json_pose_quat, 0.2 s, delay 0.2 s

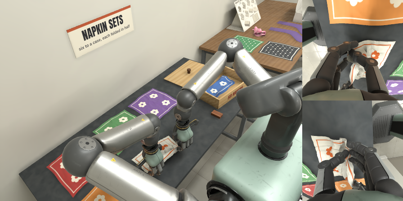R 417 -81 75, 0 0 -100, -100 9 0, 0, tips 0 -18 143, 23 -5 144, 0 -1 146, -23 -5 144. L 430 101 73, 1 0 -100, 100 -2 1, 0, tips 0 -2 142, 23 4 143, 0 -19 147, -23 3 144. Base. Camera -4 435 934, 59 -49 -64, -69 -72 -9
{"right": {"position": [0.417, -0.081, 0.075], "rotation": [0.000, -0.673, 0.739, -0.002], "gripper": 0.000, "thumb": [0.000, -0.018, 0.143], "index": [0.023, -0.005, 0.144], "middle": [0.000, -0.001, 0.146], "ring": [-0.023, -0.005, 0.144]}, "left": {"position": [0.430, 0.101, 0.073], "rotation": [0.004, 0.713, 0.702, 0.002], "gripper": 0.000, "thumb": [0.000, -0.002, 0.142], "index": [0.023, 0.004, 0.143], "middle": [0.000, -0.019, 0.147], "ring": [-0.023, 0.003, 0.144]}, "base": [0.000, 0.000, 0.000]}

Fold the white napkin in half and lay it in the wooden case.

{"right": {"position": [0.444, -0.084, 0.124], "rotation": [0.000, -0.689, 0.725, -0.002], "thumb": [0.000, -0.014, 0.142], "index": [0.023, -0.006, 0.144], "middle": [0.000, -0.006, 0.144]}, "left": {"position": [0.451, 0.101, 0.124], "rotation": [0.003, 0.712, 0.702, 0.002], "thumb": [0.000, -0.010, 0.137], "middle": [0.000, -0.008, 0.144], "ring": [-0.023, 0.005, 0.143]}}
